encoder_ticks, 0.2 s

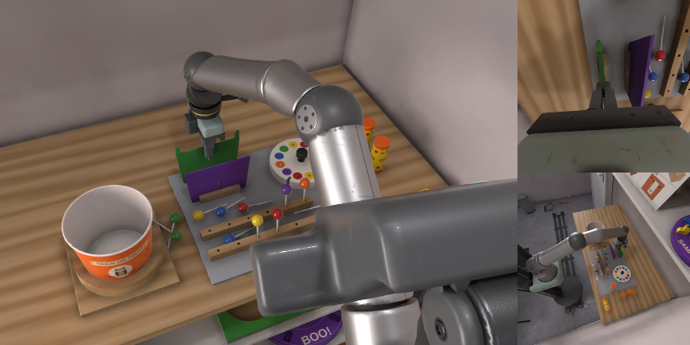R joints 12 54 29 67 -26 66 -72, 693 40 95, 0 0 -100, -100 0 0, 4. Torso joints 528. Camera -118 286 944, 61 -28 -74, -39 -92 3
2183,2661,2383,2807,1754,2796,1227,4,528

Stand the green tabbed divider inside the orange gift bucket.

2183,2656,2384,2806,1755,2801,1226,0,528
